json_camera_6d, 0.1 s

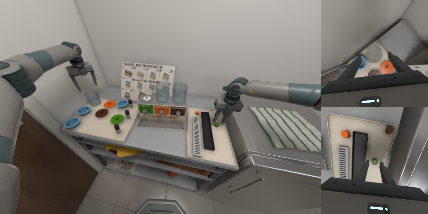R 374 92 688, 0 74 67, 98 13 -15, 41. L -528 -151 779, -18 61 77, 67 -50 55, 101. Base. Head 2 42. Camera 581, 0 -74 -67
{"right": {"position": [0.374, 0.092, 0.688], "rotation": [0.200, -0.659, 0.725, 0.980, 0.133, -0.149], "gripper": 0.041}, "left": {"position": [-0.528, -0.151, 0.779], "rotation": [-0.723, -0.616, 0.314, 0.666, -0.501, 0.552], "gripper": 0.101}, "base": [0.000, 0.000, 0.000], "head": [0.036, 0.734]}

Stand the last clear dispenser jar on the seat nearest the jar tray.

{"right": {"position": [0.374, 0.092, 0.688], "rotation": [0.200, -0.659, 0.725, 0.980, 0.133, -0.149], "gripper": 0.041}, "left": {"position": [-0.538, -0.128, 0.803], "rotation": [-0.721, -0.624, 0.300, 0.664, -0.501, 0.555], "gripper": 0.101}, "base": [0.000, 0.000, 0.000], "head": [0.036, 0.734]}
